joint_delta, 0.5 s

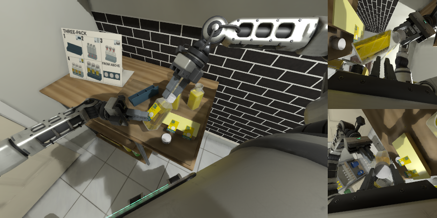R joints 103 70 -105 120 -53 63 25, 349 -163 228, -11 63 -77, 20 -74 -64, 42. L joints 58 26 -84 81 -21 69 -15, 335 -60 176, -57 -82 3, -1 4 100, 12. Torso joints 413. Base. Head -24 52. Camera 109 -31 499, 56 -25 -79, -41 -91 0

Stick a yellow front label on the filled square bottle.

R498503502498509500493490 L487518498500496514484501 B500500500
